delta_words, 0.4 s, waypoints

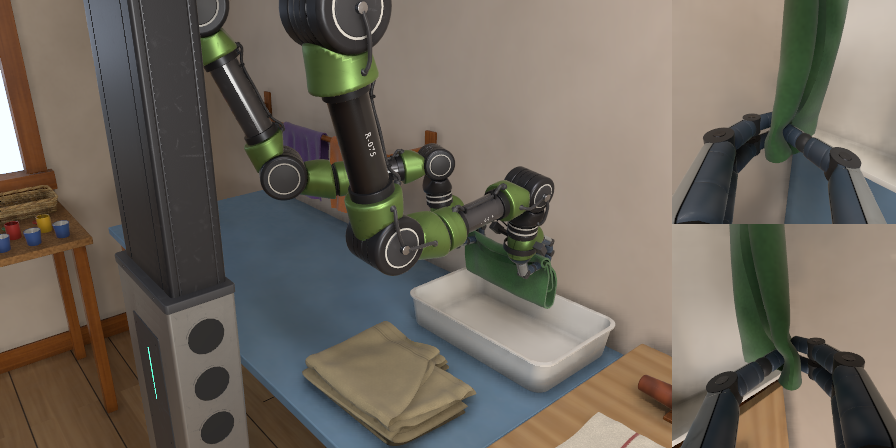R 431 587 1180, 49 69 53, 56 -72 42, 4, tips 0 -6 142, 12 15 147, -12 15 147. L 321 586 1331, 66 69 30, -56 72 -42, 3, tips 0 6 142, 12 -15 147, -12 -15 147. Base. Camera 811, -1 38 93, 100 3 0

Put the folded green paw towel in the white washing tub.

R right 38 down 1 away 32 tipaway 0 close 4t500520489i500476489m500478490 L right 38 down 1 away 31 tipleft 1 close 3t500480488i500524488m500523489 B500500500
